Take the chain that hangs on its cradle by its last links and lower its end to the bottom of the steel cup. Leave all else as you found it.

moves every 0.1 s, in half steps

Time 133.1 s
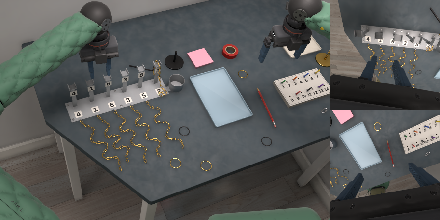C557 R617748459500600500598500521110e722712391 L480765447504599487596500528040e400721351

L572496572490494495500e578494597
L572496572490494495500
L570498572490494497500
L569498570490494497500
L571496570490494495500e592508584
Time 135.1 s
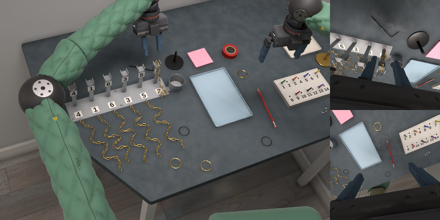C557 R617747459500600500598500521110e722711390 L520784485515592464592500539040e446731396

L511568467e492538503
L511564469e496538506
L506544476
L503532482
L501518488
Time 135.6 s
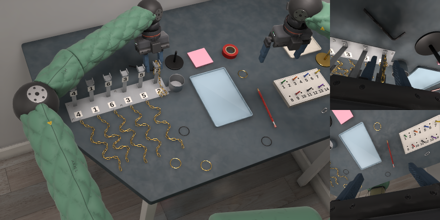C557 R617748459500600500598500521110e722712390 L522798479515592464592500539040e441737395

L500506494
hold
L500496498500502498460
hold
L498498498500500500500
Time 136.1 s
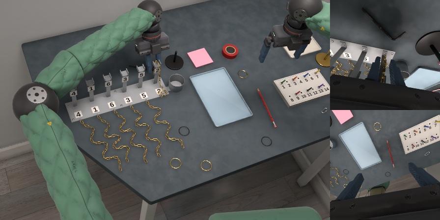C557 R617748459500600500598500521110e722712390 L523799479515592464592500539012e441738395

hold
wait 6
L498494496
hold
L496494496
hold
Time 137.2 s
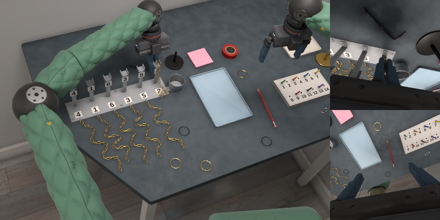C557 R617748459500600500598500521110e722712390 L522798479515592464592500539006e441738394

hold
L498494498
L498478504502500500500
L495456510504500500500
L493430515506500502500e522474506
